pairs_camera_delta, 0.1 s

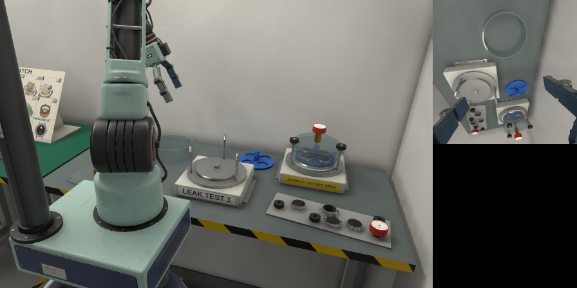R -142 -171 1151, 41 83 39, 10 -46 88, 138. Base. Camera 1437, 3 -91 -41

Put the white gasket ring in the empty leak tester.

position x=-81 y=+18 z=+41 rotation rx=+2.2 ry=-1.1 rz=+9.3 | base forward=+0 left=+0 turn_left=+0.0
